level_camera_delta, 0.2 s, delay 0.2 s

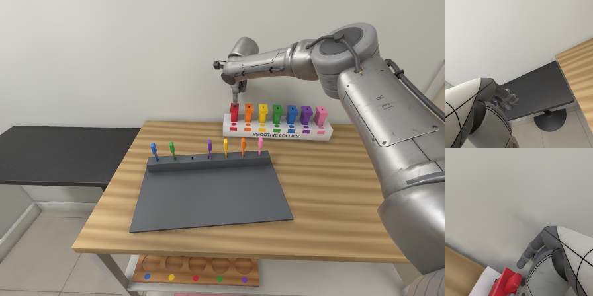R 53 399 804, -5 100 -2, 10 3 99, 27, tips 14 20 134, 16 80 135, 7 47 74, -11 45 66. L -493 221 284, 0 100 0, 31 0 -95, 104, tips 9 10 133, 25 -112 135, 7 -113 135, -11 -113 131. Base. Head -18 39. Camera 1348, 0 63 77, 100 0 0

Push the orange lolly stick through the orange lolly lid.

R503459458500496499506t500497500i500505500m499500505r500499504 L500500500500500500500 B500500500 E501500
